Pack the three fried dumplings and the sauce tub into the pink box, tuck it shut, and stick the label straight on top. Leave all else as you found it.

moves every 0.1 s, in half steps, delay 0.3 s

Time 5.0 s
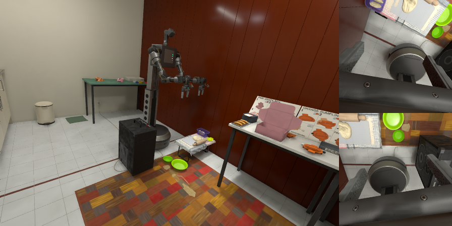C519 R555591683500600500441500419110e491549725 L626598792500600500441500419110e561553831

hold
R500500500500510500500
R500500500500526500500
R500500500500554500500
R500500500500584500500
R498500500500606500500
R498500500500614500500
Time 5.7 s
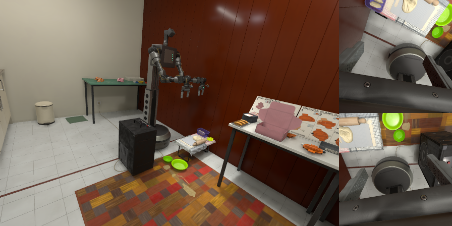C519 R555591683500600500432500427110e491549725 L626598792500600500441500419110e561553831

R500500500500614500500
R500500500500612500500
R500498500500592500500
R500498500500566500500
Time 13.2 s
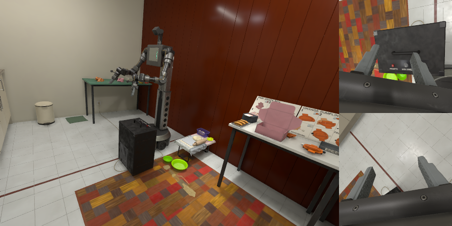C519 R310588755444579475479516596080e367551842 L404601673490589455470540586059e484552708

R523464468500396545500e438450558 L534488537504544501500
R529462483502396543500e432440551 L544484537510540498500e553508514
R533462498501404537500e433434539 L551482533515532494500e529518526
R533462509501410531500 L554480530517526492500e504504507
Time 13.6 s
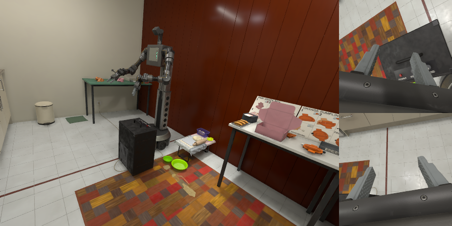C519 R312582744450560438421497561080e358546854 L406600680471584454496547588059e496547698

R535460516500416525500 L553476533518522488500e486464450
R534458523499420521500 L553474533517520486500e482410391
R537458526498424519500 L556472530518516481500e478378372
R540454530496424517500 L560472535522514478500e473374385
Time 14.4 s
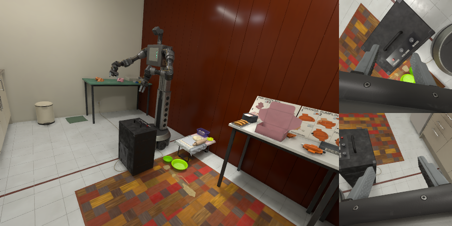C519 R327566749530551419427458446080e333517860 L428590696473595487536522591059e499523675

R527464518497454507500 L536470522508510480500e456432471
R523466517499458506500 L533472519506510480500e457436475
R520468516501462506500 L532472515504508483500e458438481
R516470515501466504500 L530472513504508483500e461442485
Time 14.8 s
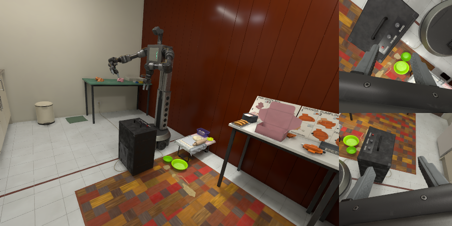C519 R334559754553552433452453426080e328508854 L436585703484599496544511589059e493511668

R511478512501476504500 L522478507501506487500e470460493
R505488505 L509488502500504492500e481480496
hold
L496498501500500500500
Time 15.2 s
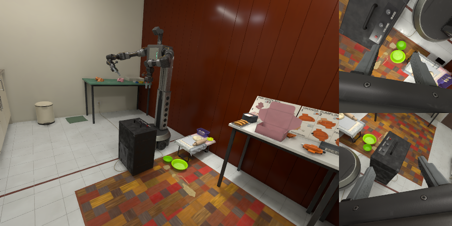C519 R338552758568554450477451416080e325496843 L445579706498600500551501586059e485497663

hold
hold
B500500499
B500500495
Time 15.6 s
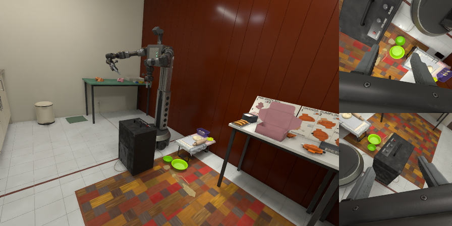C519 R338552759569555452480452415080e325495843 L445578706500600500552500586059e484496663

L500500500 B500500487
B500500477
R499500504 B500500468
B500500459
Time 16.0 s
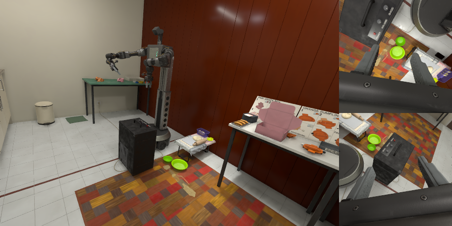C519 R338552760568555451478452415080e325495845 L443578706500600500553500585059e481496663

L497498503 B500500452
R499500502 B500500444
B500500437
B500500431
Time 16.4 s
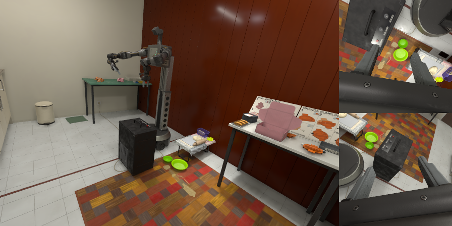C519 R333552773563555445471452418080e328495856 L433578709500600500560500580059e470496663

B500500427
B500500422
L500500502 B500500419
R500500502 B500500416
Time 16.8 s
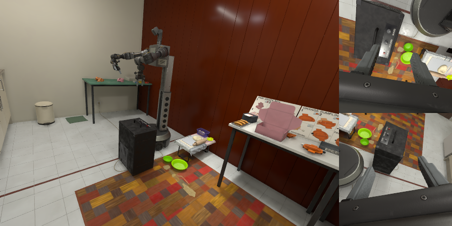C519 R327552804550555433454452426080e341495888 L411578720500600500576500565059e434496667

L500500500 B500500415
B500500415
B500500415
R502498500 B500500415
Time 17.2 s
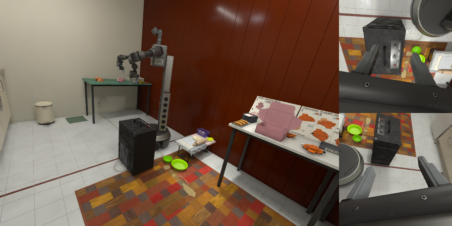C519 R328552839532555423437452439080e362495917 L390578737500600500589500545059e400496680

B500500419
B500500423
B500500427
B500500433
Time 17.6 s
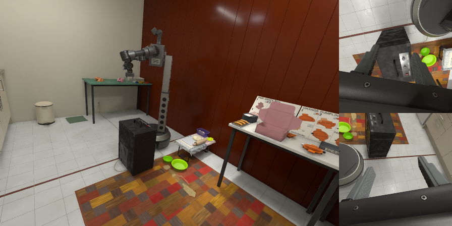C519 R338552872513555417424452456080e390495940 L373578758500600500598500522059e369496701

B500500440
L501500498 B500500446
B500500454
R499500496 B500500462
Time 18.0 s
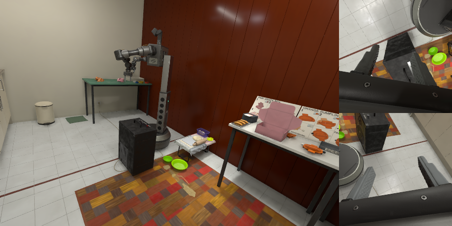C519 R350552895498555416418452470080e410495951 L364578777500600500600500504059e352496718

B500500472
B500500480
L499500496 B500500489
R497498497
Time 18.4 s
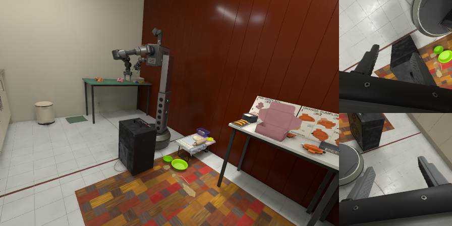C519 R361552909487555417415452481080e429495958 L361578790500600500600500492059e340496735

B503500503
R500500498 B506500506
B510500510
L498502500 B513500513
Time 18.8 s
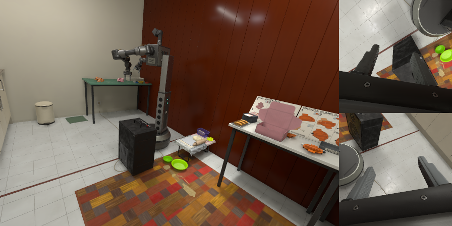C519 R363552912485555418414452483080e435495959 L360578793500600500599500489059e337496740

B516500517
B519500519
B522500522
R498500499 B526501525
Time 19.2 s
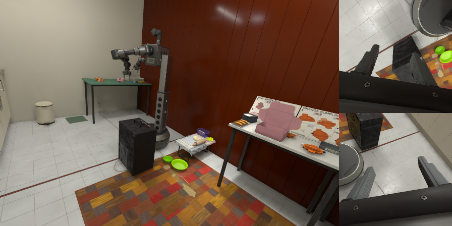C519 R355552910488555417415452480080e424495960 L356578791500600500600500492059e335496737

R498500499 B529501530
B532501531
B535501533
B538501536
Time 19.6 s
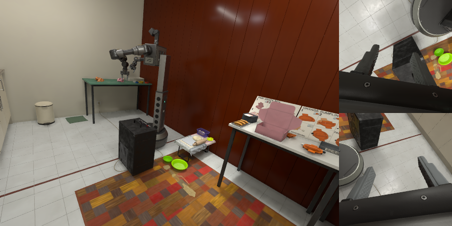C519 R339552905494555417417451474080e404495960 L349578787500600500600500500059e332496732

B541501540
L500500498 B544502543
B546502545
B549502547
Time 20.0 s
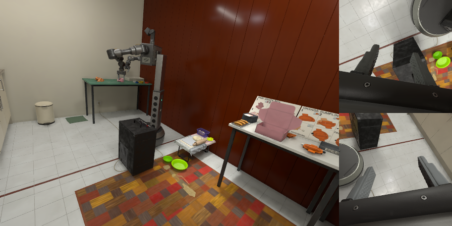C519 R316552898503555416420451465080e375495959 L338578781500600500599500510059e327496724

B551502548
R498500499 L500500500 B553503552
B557503555
B559503556
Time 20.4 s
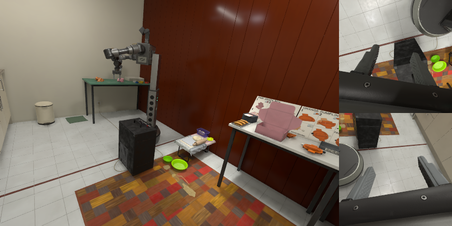C519 R288552884514555418425452455080e338495953 L325578771500600500597500524059e322496713

L497502497 B560503557
B562504561
B565504563
B566504563
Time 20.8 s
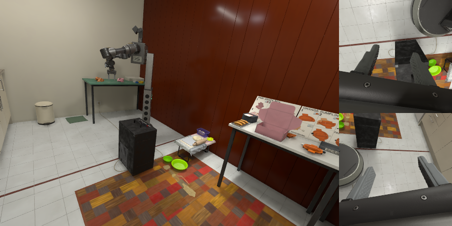C519 R256552862528555421434452443080e294495938 L312578757500600500592500539059e318496700

B567504563
B570505567
B571505568
B572505568
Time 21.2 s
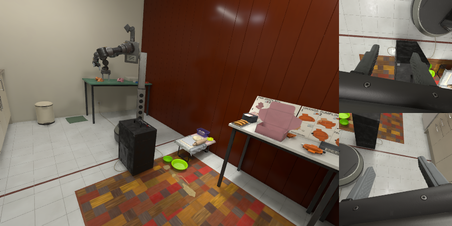C519 R226552832542555428445452432080e249495914 L300578739500600500583500556059e317496684

B574505569
B575505571
L501500498 B575505572
B576506573
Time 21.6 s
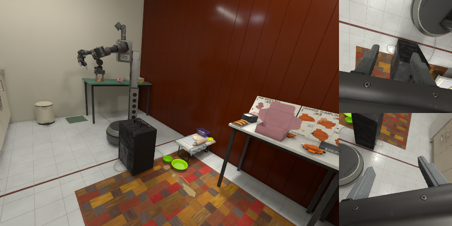C519 R199552792556555438461452422080e205495877 L291578717500600500570500572059e319496666

B575506573
B575506571
B576506571
B578506573
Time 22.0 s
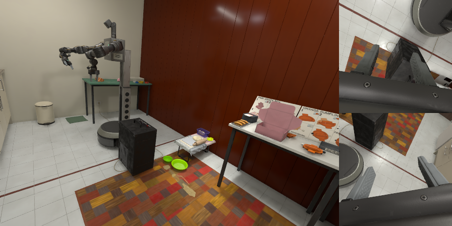C519 R182552752567555450476452416080e176495843 L287578695500600500555500584059e323496653

B576506572
B576506572
B577506572
B577505571
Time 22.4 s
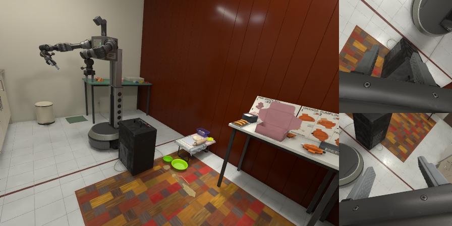C519 R173552703576555465495452413080e147495790 L287578670500600500536500593059e332496636

B576505571
B575505570
B574505570
B572505568
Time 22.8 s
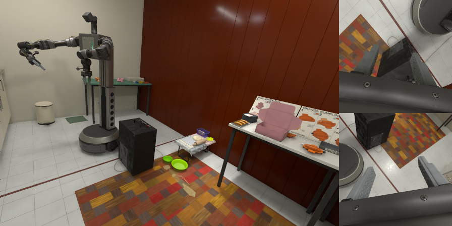C519 R174552652582555482514452414080e130495732 L293578645500600500515500599059e344496622

B571505566
B571505565
B568504563
B567504562
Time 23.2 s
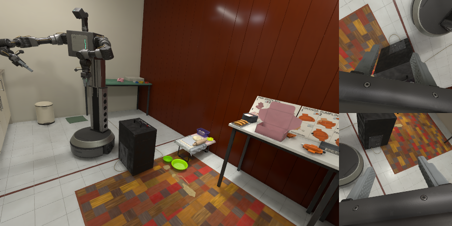C519 R188552599584555502534452419080e127495659 L305578620500600500491500600059e362496609

B566504561
B564504560
B562503557
B561503556
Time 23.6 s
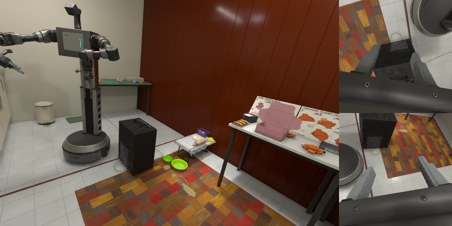C519 R208552559582555518549452427080e137495606 L319578603500600500472500596059e377496602

B557503553
B555503552
B554502549
L500500502 B551502546
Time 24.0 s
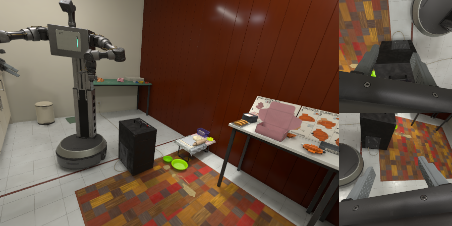C519 R233552527577555532561452437080e155495562 L335578589500600500456500590059e392496599

B548502545
B546502543
B543502539
B540501537
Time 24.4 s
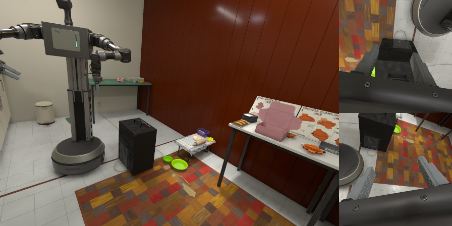C519 R258552504572555543569452447080e175495526 L349578580500600500443500582059e404496598

R499498502 B537501535
B534501531
B532501530
B529501526
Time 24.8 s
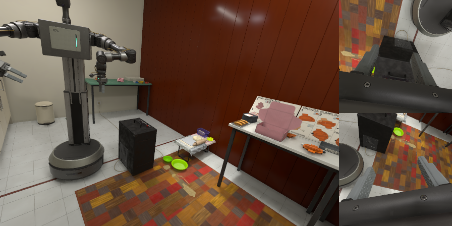C519 R279552489566555551575452455080e195495501 L362578574500600500434500575059e414496599

B526501523
L498498500 B523500520
B519500517
R494500501 B515500515
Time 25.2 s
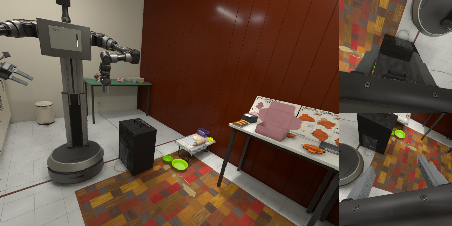C519 R297552479562555556579452461080e211495484 L371578571500600500428500569059e421496600

B512500514
B509500510
B506500508
R500498502 L500500500 B503500505
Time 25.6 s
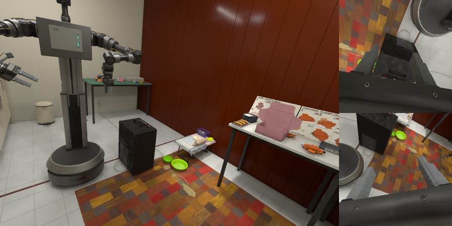C519 R305552474559555559580452465080e220495476 L376578569500600500425500566059e425496600

hold
hold
hold
hold
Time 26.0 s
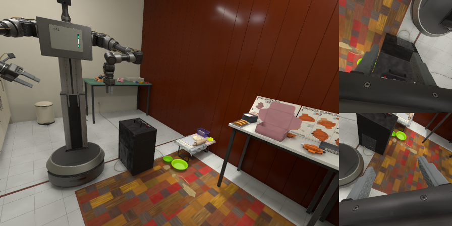C519 R308552473558555560581452466080e222495474 L378578569500600500424500565059e426496600

hold
hold
hold
hold
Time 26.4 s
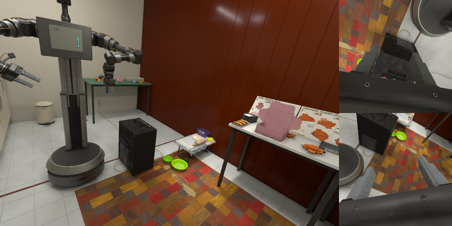C519 R308552473558555560581452466080e222495474 L377578569500600500424500565059e426496601

hold
B502500501
B505500503
B509500506
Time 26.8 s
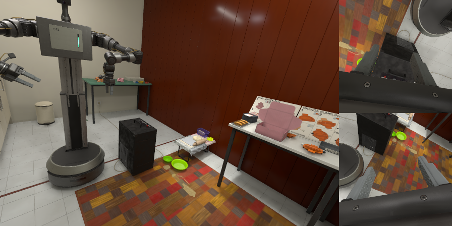C519 R308552473558555560581452466080e223495474 L377578570500600500424500565059e426496601

B514500508
B519500510
B523500512
B528500516
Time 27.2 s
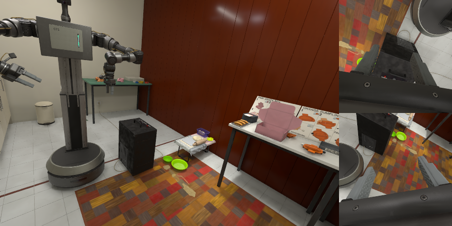C519 R312551471557555561581451467080e227495470 L380578569500600500423500564059e428496600

B532500518
B536501521
B539501524
B544501524
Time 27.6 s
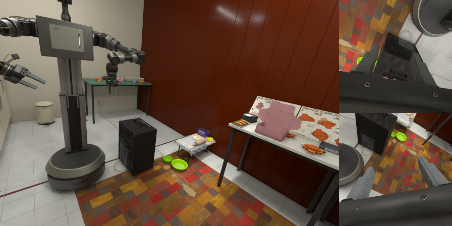C519 R324551463555555563582451471080e239495458 L387578564500600500420500560059e434496598

R516506500 B548501526
B551501531
B554502534
B556502536
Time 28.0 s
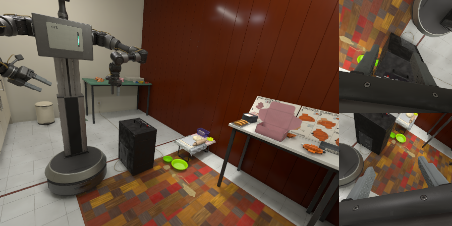C519 R338551452551554567584451476080e254495446 L396576557501600500417501555059e442496598

R497498507 L499502506 B559502536
B562502536
B565502539
B568503541
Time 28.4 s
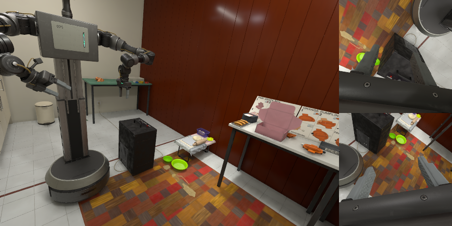C519 R370551442543555571586452485080e284496426 L415578551500600500411500546059e454496597

B569503542
B572503543
B572503543
B574503544
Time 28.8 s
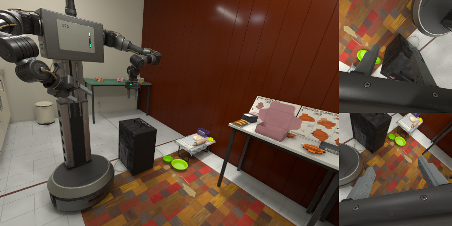C519 R407551430534555576587451496080e329496400 L438577545500600500406500534059e473496593

B574503544
B574503544
B576504546
B575504546
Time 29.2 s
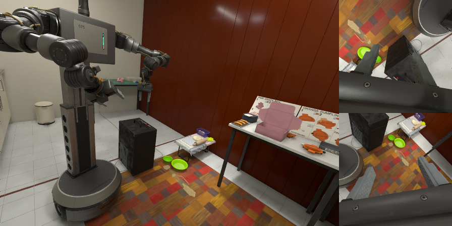C519 R446552421524555580587451507080e373495383 L462577539500600500402500522059e491496590

B577504545
B574503543
B575503544
B573504544
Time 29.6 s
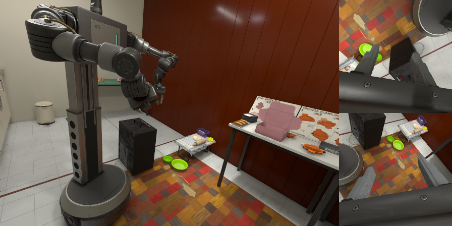C519 R489552421512555583585452519080e420496372 L489578540500600500400500508059e509496594

B572504544
B571503542
B570503539
B567503539
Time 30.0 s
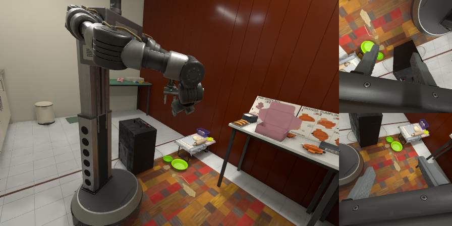C519 R528551424501555584582451531080e467496366 L512577542500600500400500495059e526496599

B564503537
B562502534
B560502534
B556502532
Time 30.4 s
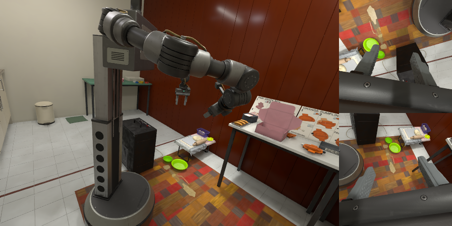C519 R565552433491555583578452540080e510496368 L535578548500600500401500483059e541496606

B554502531
B551502528
B547501526
L496500499 B544501523
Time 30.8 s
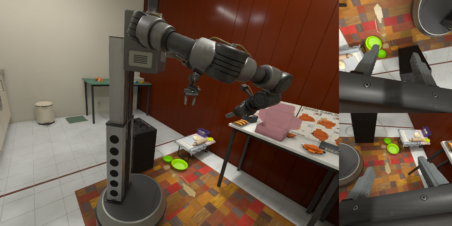C519 R595551443482555582573452548080e547496373 L553578555500600500404500473059e553496613

B540501522
B536501520
B532501517
R498502500 L500502500 B528500514
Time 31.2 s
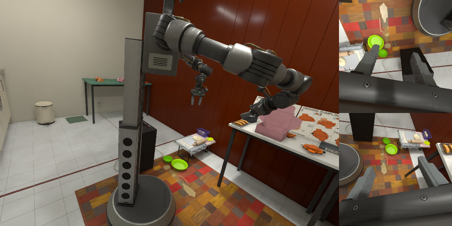C519 R617551453476555580569452554080e575496379 L566578561500600500406500465059e562496619

B523500511
R497500497 B519500509
B515500509
B510500507
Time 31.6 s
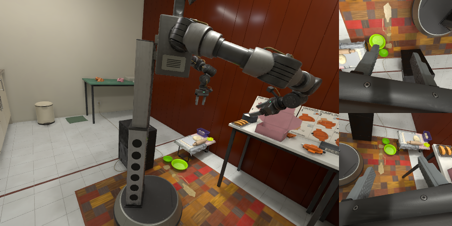C519 R630552460473555579567452557080e589496383 L574578565500600500408500461059e567496622

B505500505
hold
hold
hold
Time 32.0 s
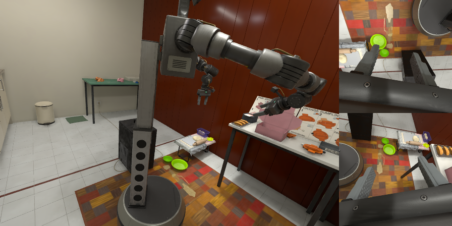C519 R636552463471555578566452558080e598495386 L579578567500600500409500459059e571496624

hold
hold
hold
hold
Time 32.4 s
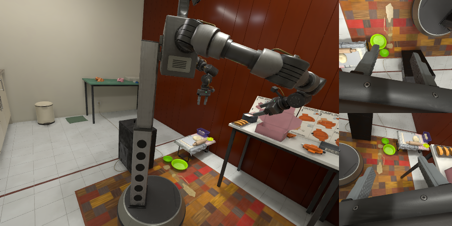C519 R635551463471555578565452558080e599495386 L578577567500600500409500459059e571496624

hold
hold
B501500500
B506500501
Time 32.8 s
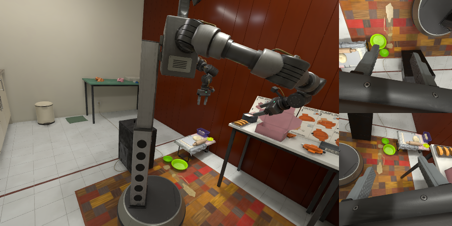C519 R636551463471555578565452558080e599496386 L578578567500600500409500459059e570496624

B513500502
B521500503
B528500504
B535500504
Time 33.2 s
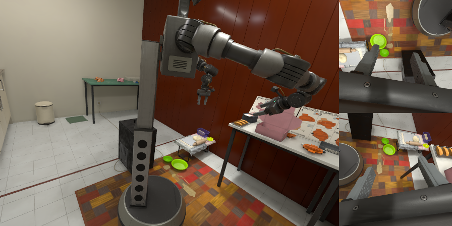C519 R637551464471555578565451559080e602496387 L579577568500600500409500458059e572496625

B542500505
B548500507
B553500510
B558500511
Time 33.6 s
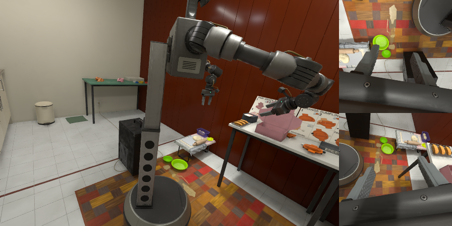C519 R652551468469555578564452560080e618496390 L592577570500600500410500457059e584496628

B562501512
B567501514
B569501513
B570501512
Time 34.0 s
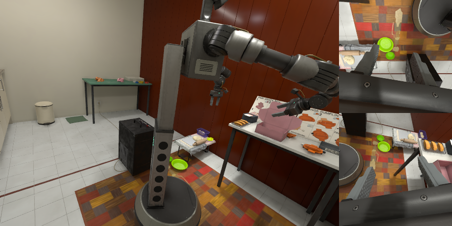C519 R677551475467555577562451562080e645496396 L614577575500600500411500454059e603496632

B572501514
B573501514
B573501514
B571501514
